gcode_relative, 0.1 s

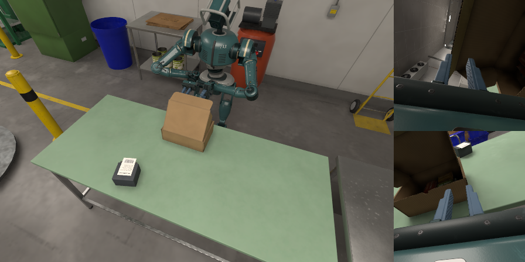R 363 -133 979, 98 -5 -21, -7 -99 -8, 26. L 465 37 1072, 98 -1 17, 17 -2 -98, 28. Base. Camera 1429 353 1857, -64 -23 -74, -36 93 2

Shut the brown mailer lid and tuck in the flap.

T1 G91 G1 X9.9 Y5.1 Z4.3 A-0.5 B1.5 C0.5 S25.6
T2 G91 G1 X-3.4 Y0.9 Z-0.6 A-0.1 B1.2 C0.0 S0.4
